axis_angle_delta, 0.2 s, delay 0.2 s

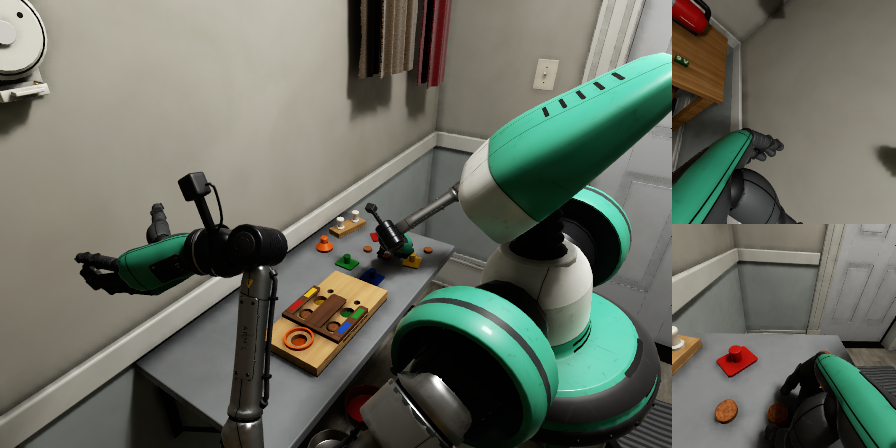R 542 -353 25, 52 -13 -84, -23 -97 1, 23, tips 15 21 124, 15 73 125, 7 44 74, -10 40 66, -21 39 59. L 493 396 456, 99 -14 -4, -12 -93 35, 96, tips 15 12 123, 21 -106 124, 4 -106 125, -13 -107 122, -28 -104 102. Base. Camera -78 595 771, 57 -65 -50, -76 -65 -1

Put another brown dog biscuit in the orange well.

right position: 0.1 0.0 -1.0; gripper: 2.3; thumb: 0.0 0.0 0.0; index: 0.0 -0.1 0.0; middle: 0.0 0.0 0.0; ring: 0.0 0.0 0.0; little: 0.0 0.0 0.0
left position: 0.0 0.0 0.0
base: 0.0 0.0 0.0
